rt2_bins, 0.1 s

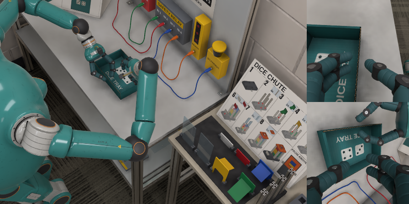R 516 -44 142, 3 64 -77, 2 77 64, 26, tips 0 -22 146, 12 21 147, -12 21 147. L 461 40 69, 8 -71 -70, -100 -5 -6, 20, tips 0 20 145, 12 -17 146, -12 -18 146. Base. Camera -88 -1018 1527, 35 46 -81, 82 -58 3

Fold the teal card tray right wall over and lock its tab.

0 123 125 133 132 128 125 195 128 130 128 128 127 128 128 127 128 128 136 143 128 128 130 200 128 125 128 128 131 128 128 131 128 128 128 128
